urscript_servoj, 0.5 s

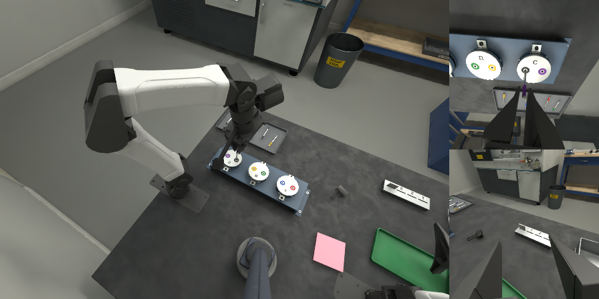R joints -65 3 143 61 18 54, 283 -368 128, 80 53 -27, 58 -81 14, 75. L joints 37 -19 122 65 98 29, 222 179 112, 25 -3 -97, 13 99 1, 14. Camera -99 36 633, 48 28 -83, 51 -86 0
servoj([-1.1311, 0.0597, 2.4933, 1.0563, 0.3086, 0.9391]) # right
rq_move(0) # right
servoj([0.6494, -0.3355, 2.1234, 1.1311, 1.7025, 0.4994]) # left
rq_move(208) # left

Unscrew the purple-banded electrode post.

servoj([0.6434, -0.3326, 2.1226, 1.1337, 1.4470, -0.5271]) # left
